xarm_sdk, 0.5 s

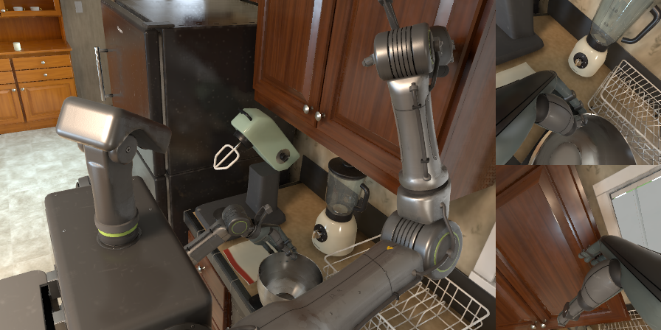R 656 35 1780, 36 82 -44, 93 -28 24, 114, tips 18 -13 147, 25 124 148, 5 125 149, -15 125 145, -33 123 122. L 631 243 1070, 44 -69 -57, -64 -69 34, 0, tips 19 -44 148, 25 -59 149, 6 -64 149, -15 -67 144, -32 -60 129. Camera -24 -520 1965, 45 74 -50, 87 -49 6
right.set_servo_cartesian([656.5, 34.9, 1780.2, 151.4, -60.1, 98.2])
right.set_gripper_position(850)
right.move_thumb(17.7, -12.6, 147.0)
right.move_index(25.1, 124.1, 148.4)
right.move_middle(4.7, 124.6, 149.1)
right.move_ring(-14.9, 125.1, 144.7)
right.move_little(-33.4, 122.9, 122.4)
left.set_servo_cartesian([631.4, 242.8, 1069.6, 149.1, -48.6, -18.7])
left.set_gripper_position(0)
left.move_thumb(18.6, -44.0, 147.7)
left.move_index(24.9, -58.6, 148.7)
left.move_middle(5.8, -64.1, 148.7)
left.move_ring(-14.7, -66.6, 144.4)
left.move_little(-32.2, -60.1, 129.2)

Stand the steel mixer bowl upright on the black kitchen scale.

right.set_servo_cartesian([655.9, 35.0, 1780.4, 151.3, -60.1, 98.4])
left.set_servo_cartesian([630.6, 243.7, 1070.7, 147.8, -48.2, -17.7])
left.move_thumb(32.4, -77.7, 131.8)
left.move_index(23.5, -45.5, 142.8)
left.move_middle(5.8, -55.9, 144.7)
left.move_ring(-13.9, -61.2, 142.9)
left.move_little(-31.4, -59.0, 128.7)
